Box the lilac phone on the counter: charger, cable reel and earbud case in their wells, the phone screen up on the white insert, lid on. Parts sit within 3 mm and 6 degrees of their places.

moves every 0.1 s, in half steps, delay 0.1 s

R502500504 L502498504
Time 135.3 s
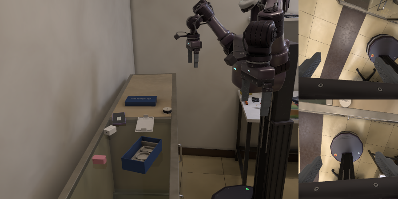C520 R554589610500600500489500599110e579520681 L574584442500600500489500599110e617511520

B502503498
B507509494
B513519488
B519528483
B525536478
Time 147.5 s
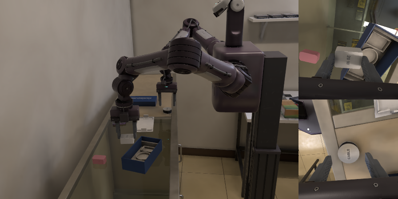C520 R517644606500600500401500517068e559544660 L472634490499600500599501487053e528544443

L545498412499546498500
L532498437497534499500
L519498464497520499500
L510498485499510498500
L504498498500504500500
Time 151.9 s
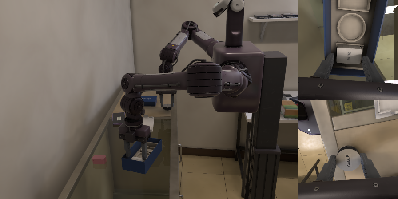C520 R517641603499600500402499519049e557545659 L479640476500600500592500461057e535554431

R467456418499510498500 L452458554500496500500
R461480407499510498500 L436482567500494500500e437464573
R459494404500512500500 L433498573500494500500e435474581
R462498405499512503500 L435504574500494500500e437488584
R466498404498512501500 L438502575501494502500e440496587
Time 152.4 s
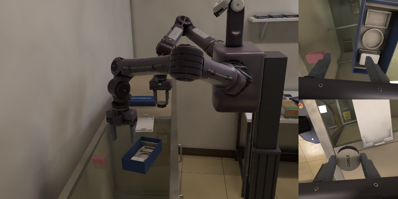C520 R506633580501600501404500529049e540539638 L463633492500600500594500465070e519547451

R466496404498512501500 L440502574501494502500
R464498404499512503500 L437502573501494502500
R462500405498512501500 L438504570500494500500
R462498405500512500500e471510400 L442502566500496500500
R463498406501512502500e479508398 L457500551499496503500
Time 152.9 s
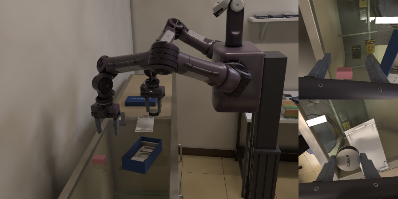C520 R495633553500600500408500540049e529541613 L445635512501600500596499471070e507549476

R467498413499510503500e485514406 L476498531
R478498435498508501500 L493498513
R487498459498506501500
R495498482
hold
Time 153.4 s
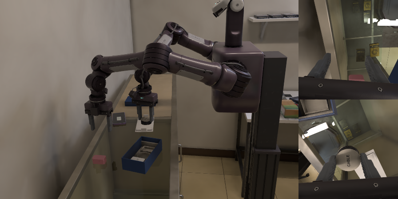C520 R488633534500600500412500547049e527544597 L440635518500600500596500472070e505550482

hold
R502498504
hold
B500507502
B499519506
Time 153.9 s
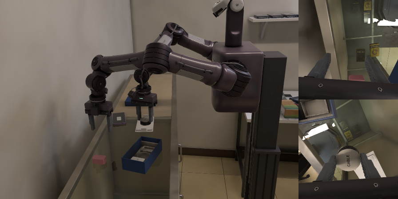C520 R488633534500600500412500547049e526544595 L440635518500600500596500472070e505550481

B499531510
B498540513
B498547514
B498548515
B498545514
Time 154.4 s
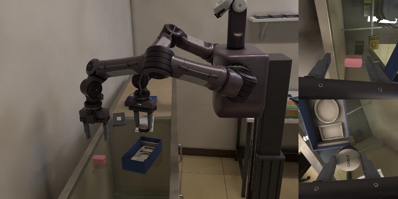C520 R486633508500600500410500543049e521544569 L438635490500600500597500476070e506550454

B498538512
B499529509
B499517505
hold
hold
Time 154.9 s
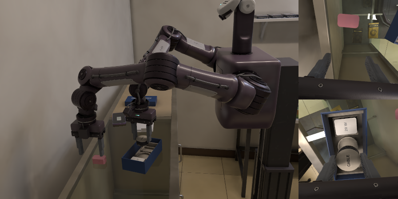C520 R485633488500600500408500540049e519544554 L439635468500600500598501480070e507550438

hold
hold
hold
hold
hold
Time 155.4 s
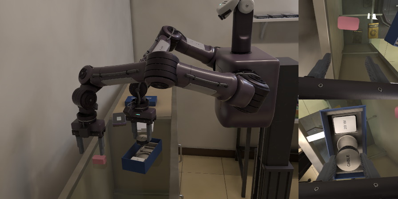C520 R486633489500600500408500540049e519544554 L439635469500600500598500480070e507550438

hold
hold
hold
R503512501
R504528498
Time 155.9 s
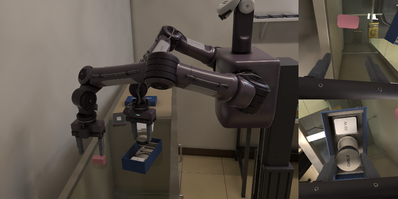C520 R485633489500600500408500540049e519545554 L439635469500600500598500480070e507550438

R504544498500498500500
R503554501
R502550504
R502540504
R504528503
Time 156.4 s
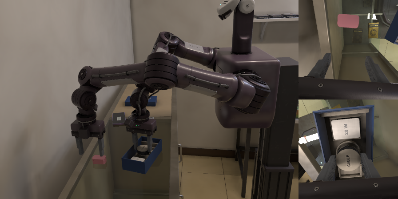C520 R485646489500600500408500539049e516552553 L439635469500600500598500480070e507550438

R504518500500500500510
R503510501500500500506
hold
hold
hold
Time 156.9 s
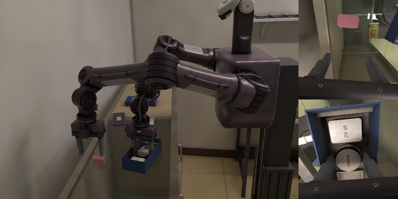C520 R485650488500600500408500539059e516554552 L439635469500600500598500480070e507550438

hold
R504498503
hold
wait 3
R504482503
R504464503
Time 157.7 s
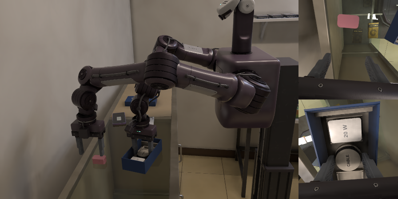C520 R485649488500600500408500539055e516553552 L439635469500600500598500480070e507550438

R501444506e513466502
R498434517500498500533 L505500504
R487448548500492500500 L507506517
R478474576500488500500 L507516535
R469494594500486500500 L508530561
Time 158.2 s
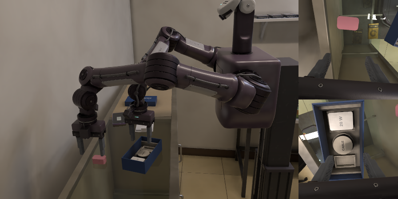C520 R482636497500600500406500534075e518544561 L439637472500600500598500480070e506551440

R469504601500486500500 L512538580
R469506601500486500500e506494558 L512532568
R468504600500486500500e511492553 L510520543
R470504596500484500500 L508508519
R470506596501484502500
